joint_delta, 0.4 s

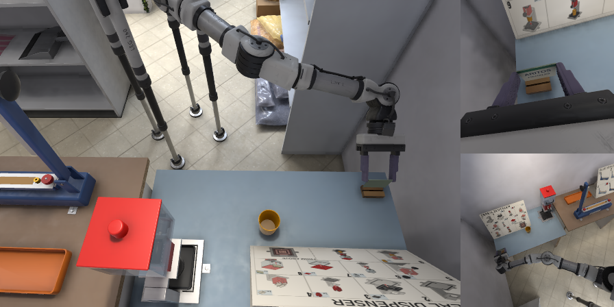R joints -1 83 -99 43 36 -77 -84, 1015 146 826, 63 -51 -58, -63 -78 -1, 63. Torso joints 601. Base. Camera 1046 -357 1525, -43 28 -86, 61 79 -5

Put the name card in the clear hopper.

R695560491787508418534495 T503 B500500500
